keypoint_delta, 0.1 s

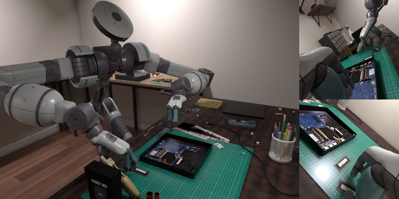R -129 499 676, 1 100 -1, 96 -1 -27, 20, tips 24 30 133, 25 87 135, 9 54 93. L 93 441 905, -9 91 -40, 20 41 89, 0, tips 29 -55 100, 26 -59 153, 8 -54 93. Base. Camera 1273, -1 31 95, 100 3 0

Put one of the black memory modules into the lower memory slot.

R500504500496500501504500499t500500501i500500499m500500500 L500500500t500500499i500501500m500500501 B500500500
